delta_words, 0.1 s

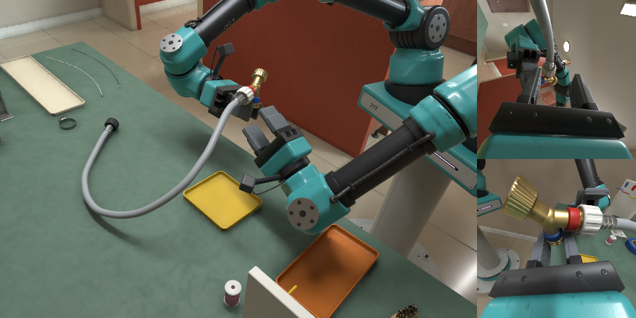R 54 446 700, 79 8 -61, -55 -33 -76, 25. L 69 416 610, -57 -45 69, 42 -88 -22, 50. Camera 617, 4 64 77, 100 -6 0

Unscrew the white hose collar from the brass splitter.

R right 1 up 1 tipaway 0 close 25 L left 7 down 1 away 9 tipaway 2 tipleft 1
